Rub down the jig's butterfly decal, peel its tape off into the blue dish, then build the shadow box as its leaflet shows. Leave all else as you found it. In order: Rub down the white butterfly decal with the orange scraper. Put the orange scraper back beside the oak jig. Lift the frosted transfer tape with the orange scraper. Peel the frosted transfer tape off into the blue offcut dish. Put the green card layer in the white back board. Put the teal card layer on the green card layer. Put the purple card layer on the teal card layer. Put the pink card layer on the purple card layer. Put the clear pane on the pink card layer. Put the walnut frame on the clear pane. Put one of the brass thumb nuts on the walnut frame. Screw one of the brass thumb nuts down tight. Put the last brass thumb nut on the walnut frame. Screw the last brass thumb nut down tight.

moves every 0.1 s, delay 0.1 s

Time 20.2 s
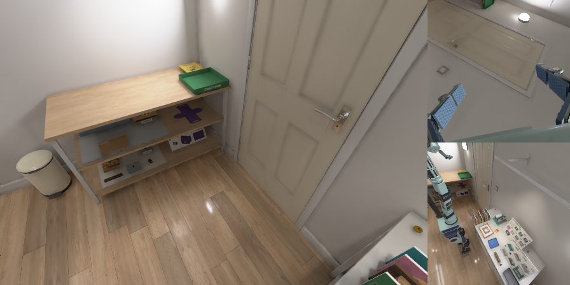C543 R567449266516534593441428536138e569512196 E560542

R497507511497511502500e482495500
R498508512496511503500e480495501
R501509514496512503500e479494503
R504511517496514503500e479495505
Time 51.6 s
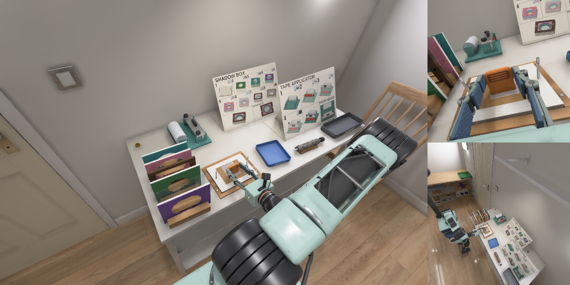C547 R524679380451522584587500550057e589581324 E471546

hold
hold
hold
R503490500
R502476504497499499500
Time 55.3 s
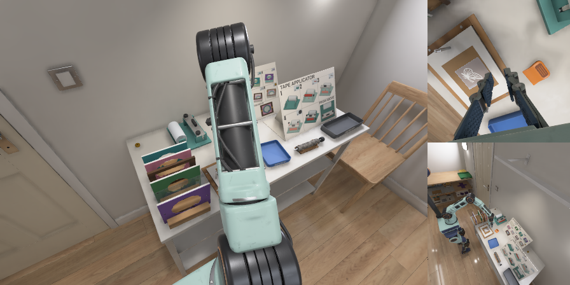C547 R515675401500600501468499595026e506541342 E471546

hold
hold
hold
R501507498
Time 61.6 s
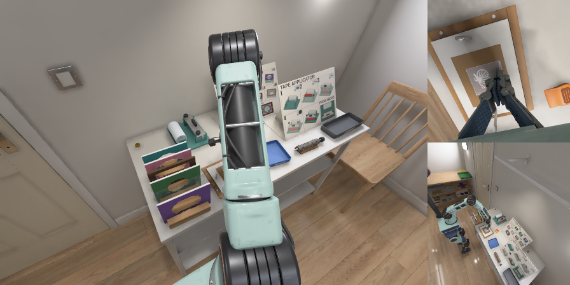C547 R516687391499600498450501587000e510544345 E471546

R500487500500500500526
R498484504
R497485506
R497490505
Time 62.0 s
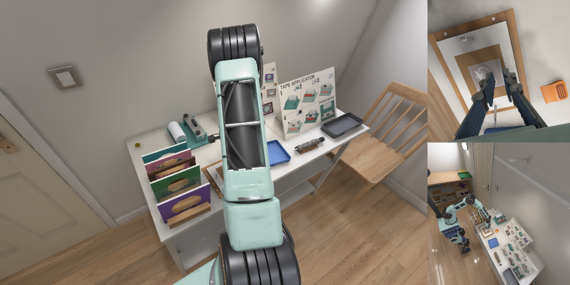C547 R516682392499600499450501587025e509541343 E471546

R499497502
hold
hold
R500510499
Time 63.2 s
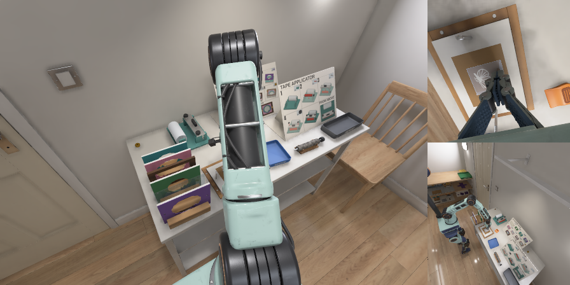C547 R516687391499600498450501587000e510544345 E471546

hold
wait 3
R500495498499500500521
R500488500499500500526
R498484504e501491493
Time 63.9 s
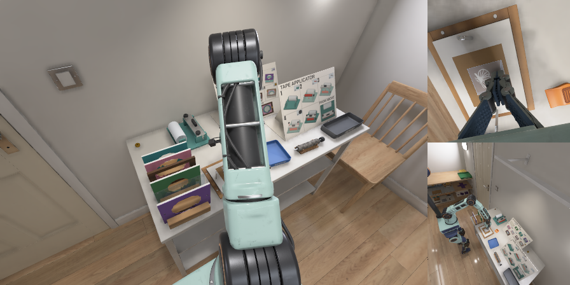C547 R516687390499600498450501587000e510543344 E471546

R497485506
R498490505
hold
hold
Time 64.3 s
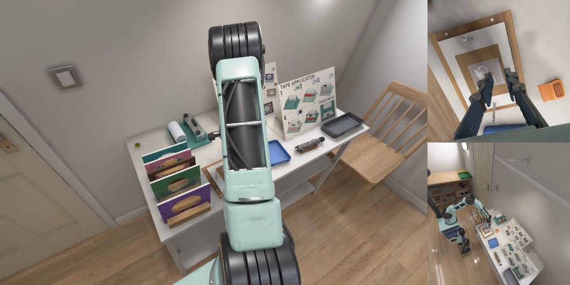C547 R516680392499600498450501587026e510540342 E471546

hold
R502503496500500500516
R504505493500500499533
R505506491
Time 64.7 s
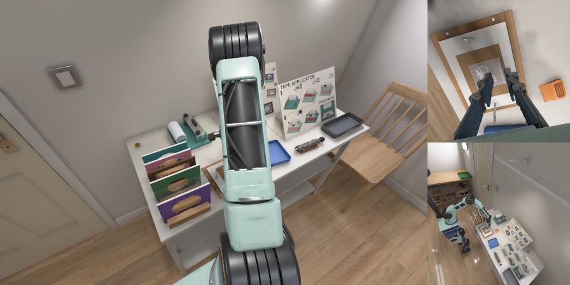C547 R516681391499600498450502587030e510540342 E471546

R504506491499500500540
R505506492
R505506492499500499523
R504507493
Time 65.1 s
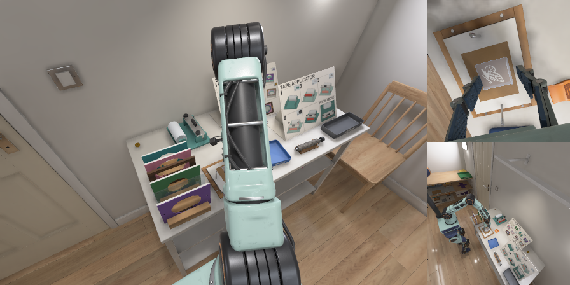C547 R518684388500600497450503587078e511541343 E471546

R502508495
R502509497
R501508499
R500505500
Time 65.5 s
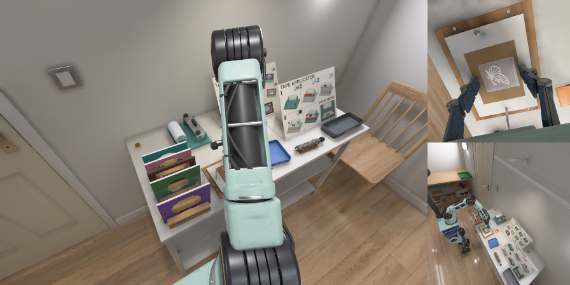C547 R519687386500600497450503587085e511542344 E471546

hold
hold
R502504496498501500497
R503504494498501500509
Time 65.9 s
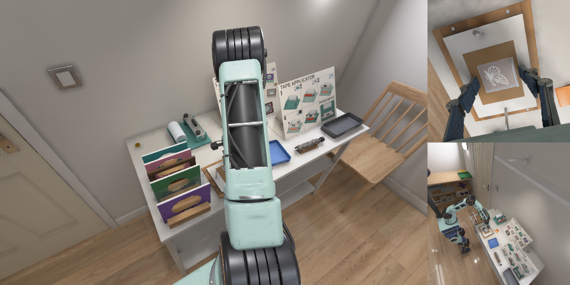C547 R519687386500600497450503587085e511542344 E471546

R504504492499500499500
R504504491
R505504491
R505504490
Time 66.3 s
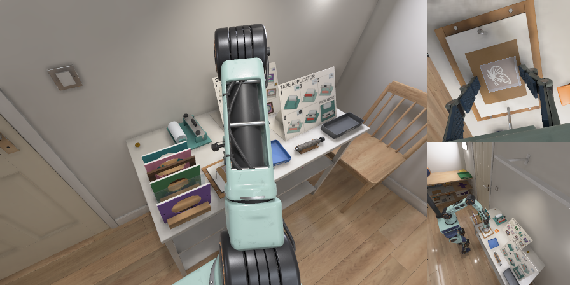C547 R520687385500600498450501587085e512541343 E471546

hold
hold
hold
R502498496
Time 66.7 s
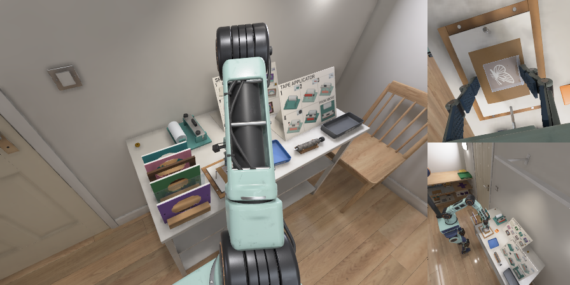C547 R521687383500600498450501587085e513541343 E471546

R501493498497500499504
R497488505
R494486510500500500490
R492488514501500501476
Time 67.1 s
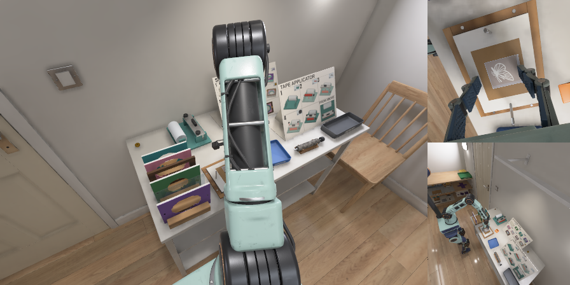C547 R520684384501600496450504587078e512540342 E471546

R491493517501500501460
R490496519501500501463
R490496519
R493497511501500500500
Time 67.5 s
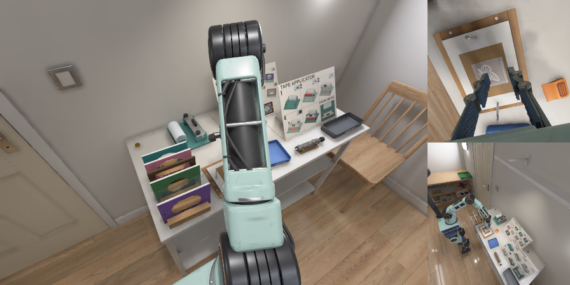C547 R516680392499600497450502587033e510540342 E471546

hold
R500500500
hold
R500499503500503500519
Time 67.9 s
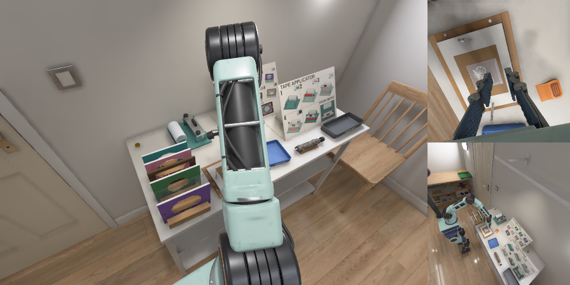C547 R515680393500600498450502587030e509540342 E471546

R501491515500516500500
R502484528500529500531
R502485534500535500500
R502490536500538500523
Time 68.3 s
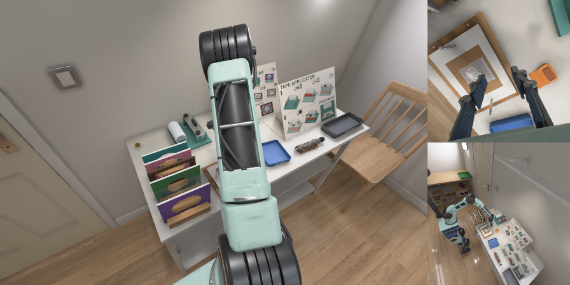C547 R515675402499600498479502598060e506542343 E471546

R502494536500538500500
R502495537501538500514
R502497537501537499500
R502500536502537499500
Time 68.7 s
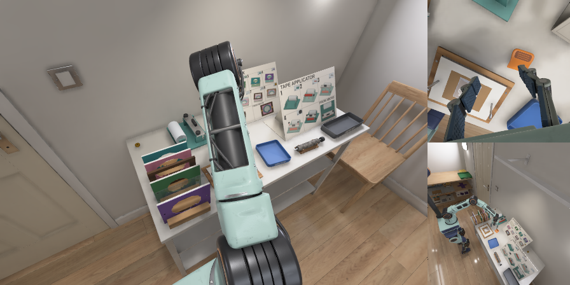C547 R516672418499600498536503593082e501552349 E471546

R501511534502535500500
R501519527502530500500
R501515516502518499500
hold
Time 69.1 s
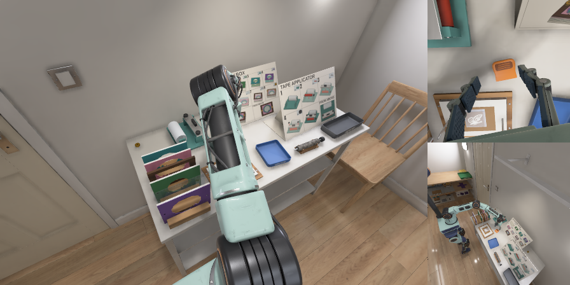C547 R517677431500600499576501565082e500567355 E471546

hold
hold
R503515502
R506528504
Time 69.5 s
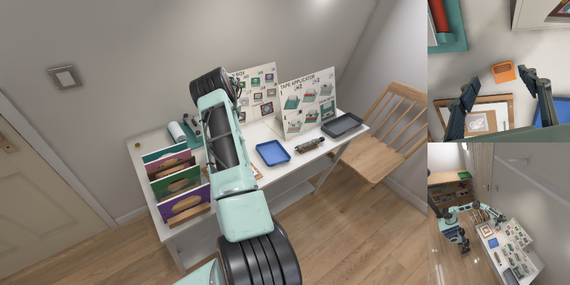C547 R517678432500600500577500564082e500569356 E471546

R506530503
R503522501
R501512500
R500504500
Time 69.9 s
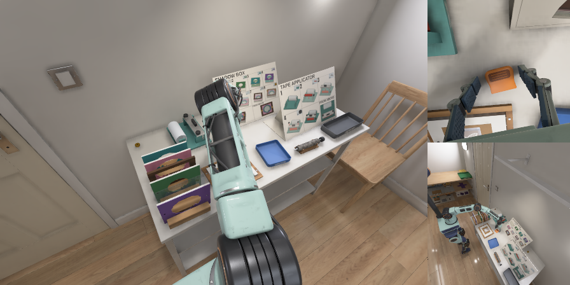C547 R519690433500600500577500564082e502577358 E471546

hold
hold
hold
R500501501500500500463
R501501501
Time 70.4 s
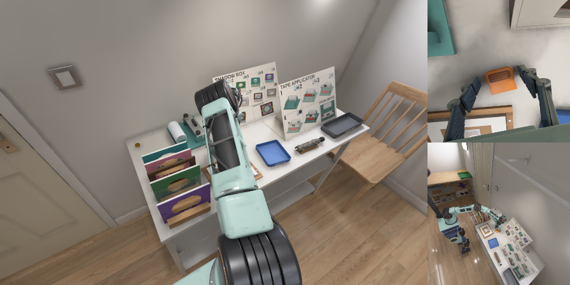C547 R519690433500600500577500564082e502577358 E471546

hold
R501501500
hold
hold
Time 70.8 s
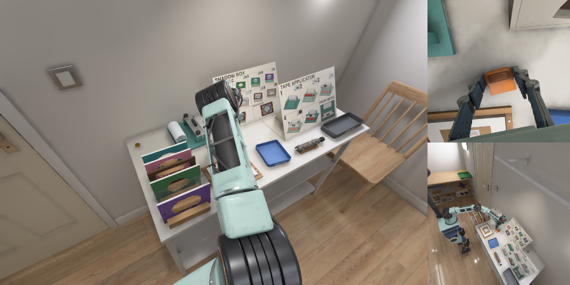C547 R519690433500600500577500564058e503578358 E471546

hold
hold
R500484499500500501500
R499468496501501502500
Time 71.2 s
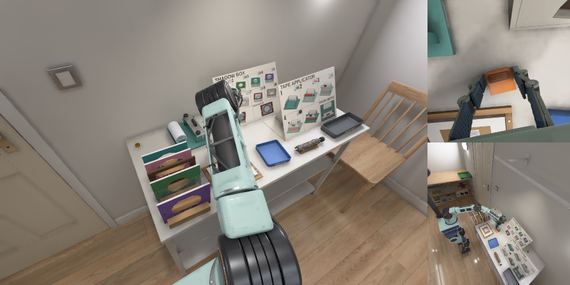C547 R519690433500600500577500564057e503578358 E471546

R496464486505502506500
R494471473509503510500
R492478464512504512500
R489485458513506511500
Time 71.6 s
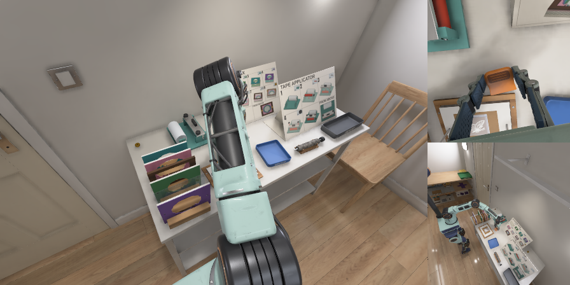C547 R518677427491599509579501562057e504558352 E471546

R489492458513507510500
R492499467509506507500
R496505480504504504500
R496509487502503502500
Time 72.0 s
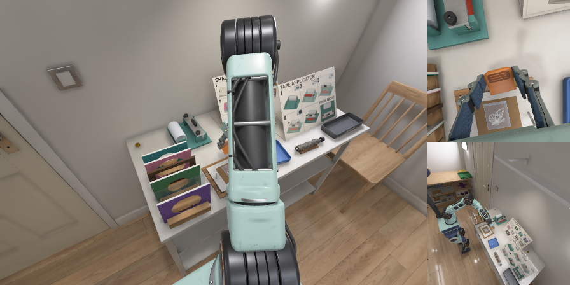C547 R513672411479593530584501555057e517537340 E471546

R496509487502503502500
R496509486503503502500
R497509486503503502500
R498505489502502502500
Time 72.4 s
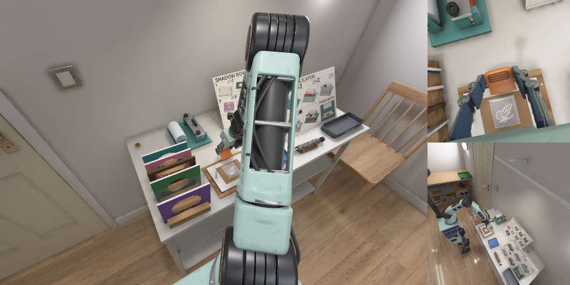C547 R511676405478591535586501551057e528536338 E471546

hold
hold
R498500500500500500500
hold
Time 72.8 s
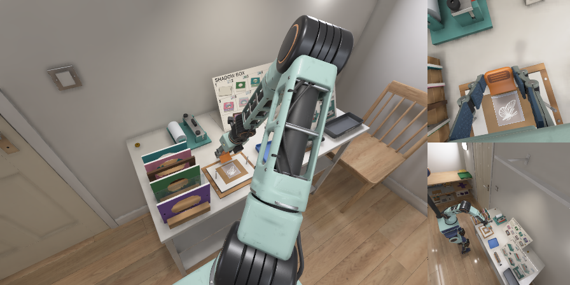C547 R510677402478590537587502549057e541538336 E471546

hold
R499509499e529515500
R499514499501499499500e547527500
R501511500e537523499
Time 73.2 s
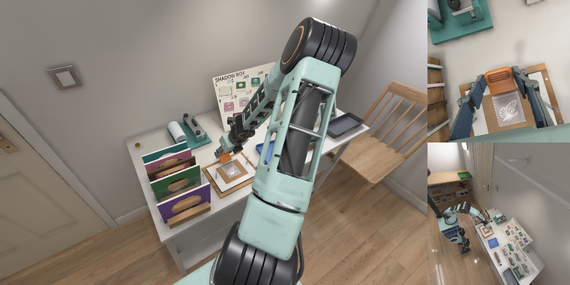C547 R510679402478590537587501549057e547540337 E471546

R500508500e518515501
R500505499
R502503497
R503503495
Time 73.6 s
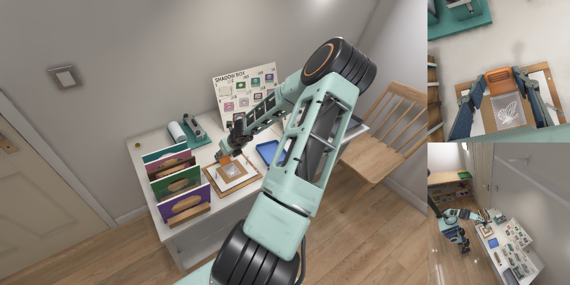C547 R510682402479590538587499550057e557547337 E471546

R503503494
R503503494
R504503494
R505504493
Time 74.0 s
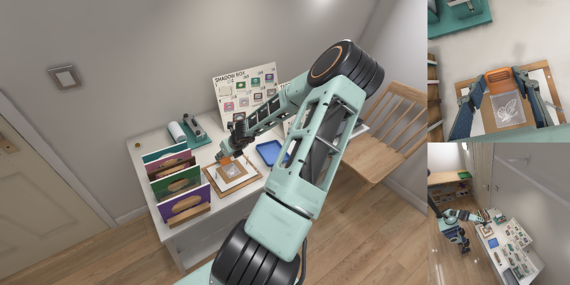C547 R510682401478590538586500550057e560548335 E471546

R505504492
hold
hold
hold
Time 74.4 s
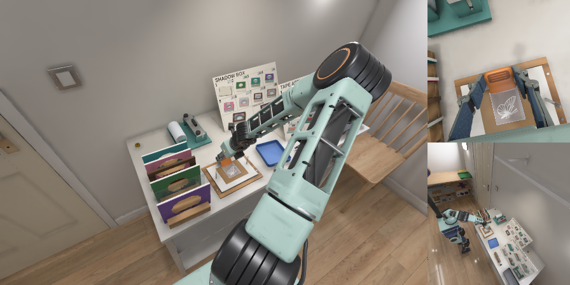C547 R511682399478590539586500550057e562548334 E471546

hold
R502503497
R502502498
R502501498
R502500498
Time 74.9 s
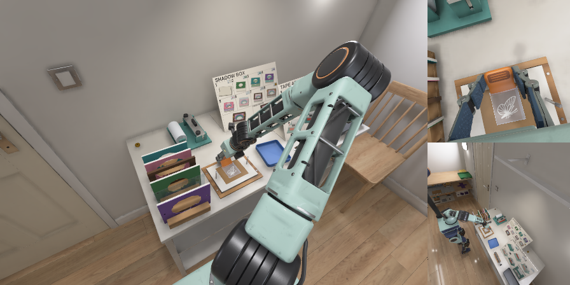C547 R511682399478590538587500550057e561548334 E471546

R501499499
R500498500
R500498500
R500498500
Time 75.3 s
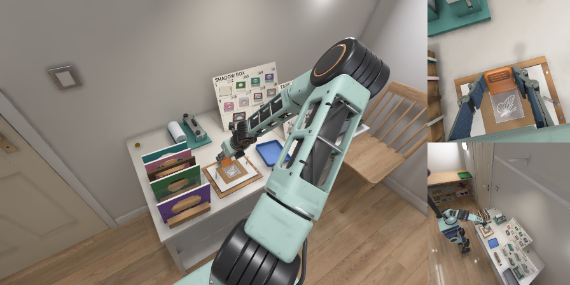C547 R512681399478590538587500550057e560546334 E471546

R500497500
hold
R499499500
hold
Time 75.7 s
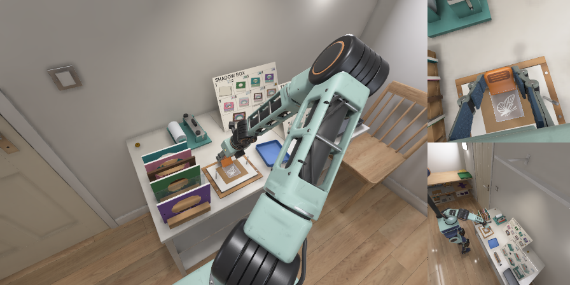C547 R512680399478590538587500550057e558545334 E471546

R500499500
hold
hold
R501499499
R501498498
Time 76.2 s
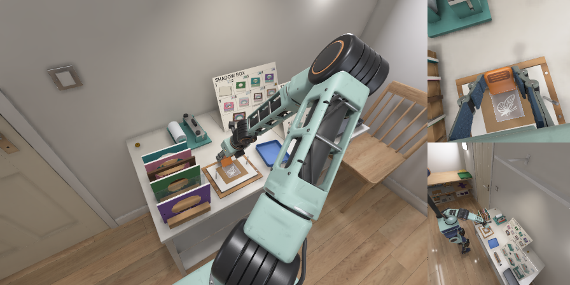C547 R512680399478590538587500550057e558545333 E471546

R501497497
R501497497
R502497498
R501497498
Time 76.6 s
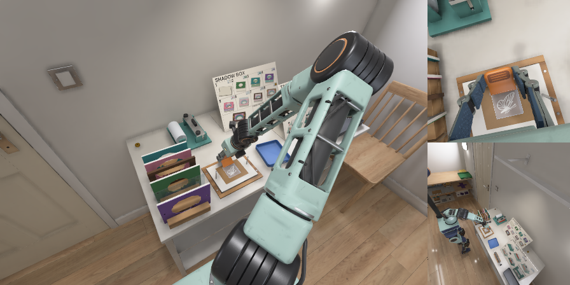C547 R512679398478590538587500550057e558544332 E471546

R500498499
R500499500
hold
hold
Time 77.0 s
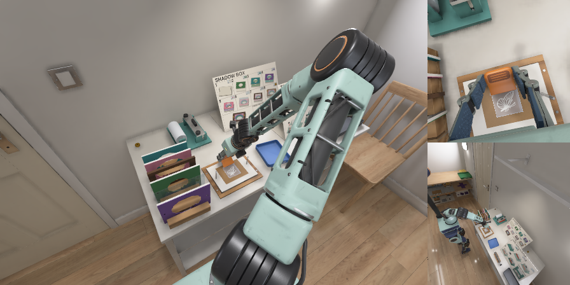C547 R512678397478590538587500550057e558542332 E471546

R500496501
R499492502
R497487505e461478502
R495483511500499500500e437472505
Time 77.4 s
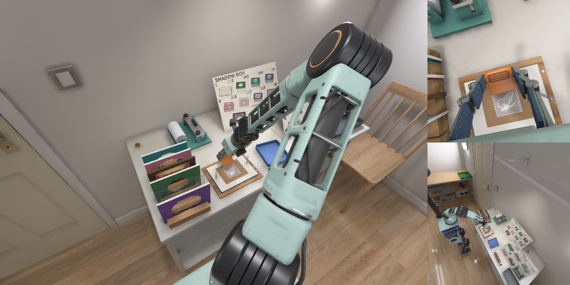C547 R512676398478590538587500550057e555540332 E471546

R498485517500497500500e429480508
R503491521499496500500e443493510
R506495521498495499500e465504510
R508498523497495498500
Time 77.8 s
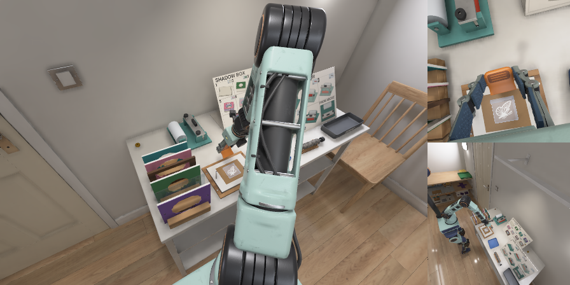C547 R512670405475590535584502554057e529532335 E471546

R510506533492494495500
R511515542487492492500
R509520543485493487500
R508521540486496483500
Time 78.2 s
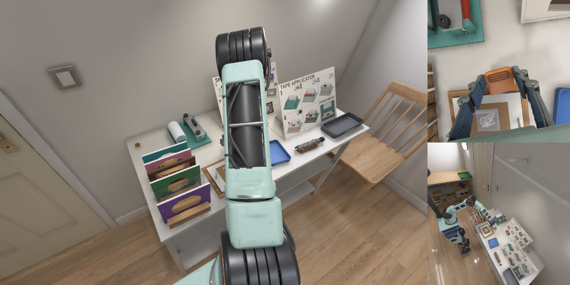C547 R517674420481596518578504562057e514543345 E471546

R505524530490498485500
R502531521493499488500
R501531512497499493500
R500522505500500498519
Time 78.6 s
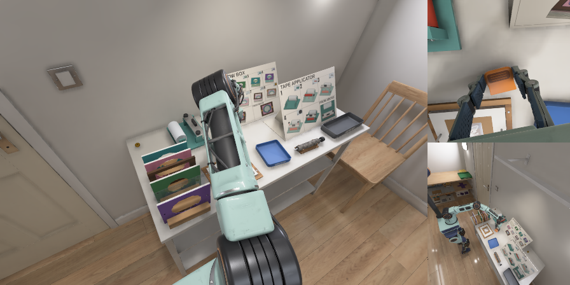C547 R519686432501600501576498565057e501570356 E471546

R501511501501500501500
hold
hold
R500500500500500500500
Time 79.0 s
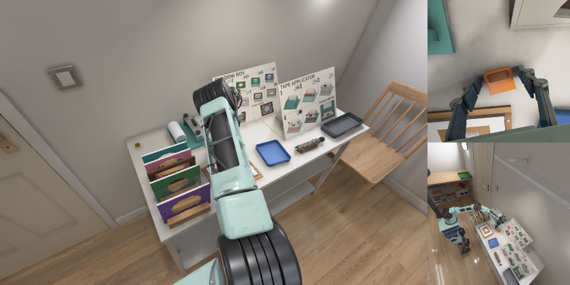C547 R519690433501600502576498565076e501577358 E471546

R500500500
hold
hold
R500481498500498500496
R499464493500493500479
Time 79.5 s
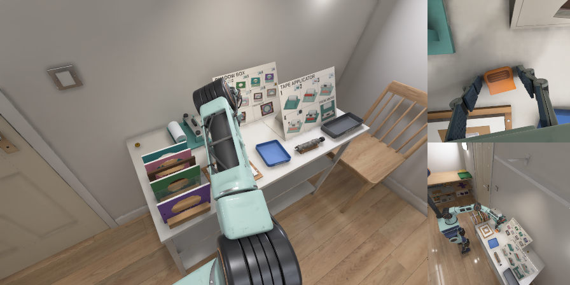C547 R519690433502600502576498565077e501577358 E471546

R498462478498479500500
R498473462497464500471
R497482456497456500500
R496486452498453500486
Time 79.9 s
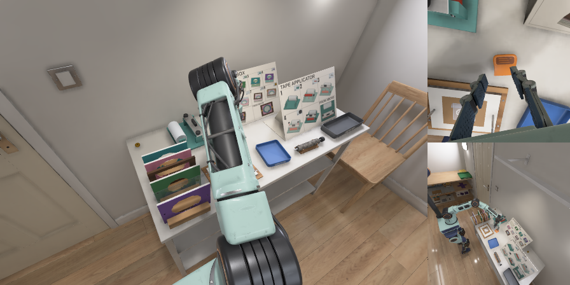C547 R519676423501600501552499585044e500559352 E471546

R495491453499454500500
R495496453499454500500
R496508456499456499500
R497518463499462499500
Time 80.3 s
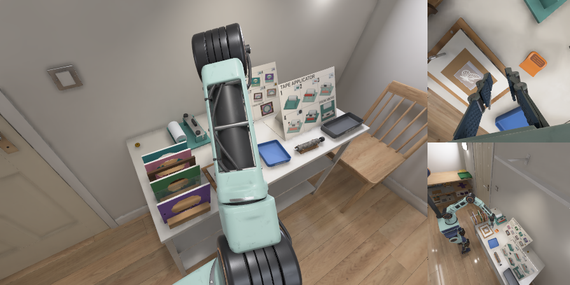C547 R517672403500600501484499599030e504540342 E471546

R498515479499478500500
R499505493499492500500
hold
R500500500
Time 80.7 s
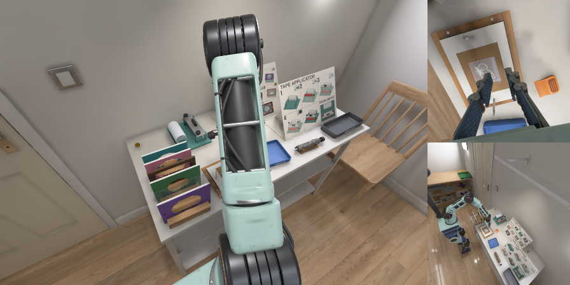C547 R516677392500600501450499586030e508537340 E471546

R500502500499501500496
R501510498498501501500
R501519496498501501494
R501522496
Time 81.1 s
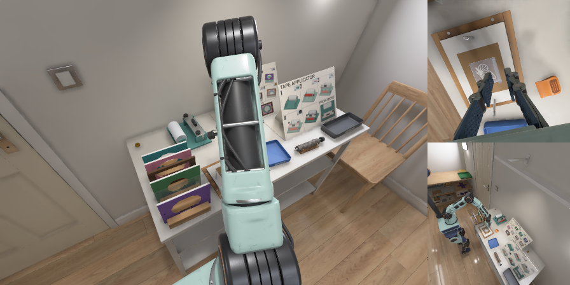C547 R516679392500600499450501587026e508539341 E471546

R500518498
R500510499
R500503500
hold
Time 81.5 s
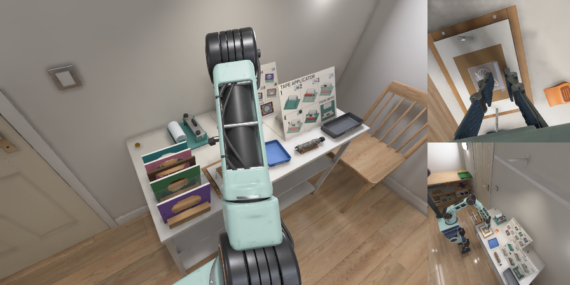C547 R516686391499600498451501587024e509543344 E471546

R500500500500500500490
hold
R500501500
hold
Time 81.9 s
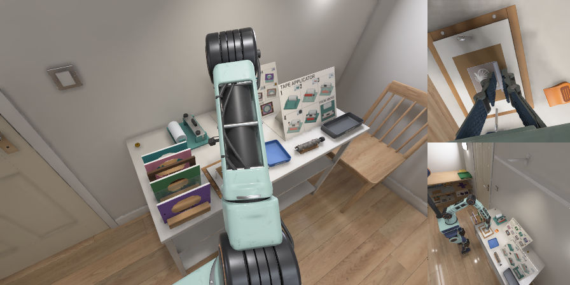C547 R516686391499600498451501587014e509543344 E471546

R500500500500500500496
hold
R500500499500500500497
R500500499
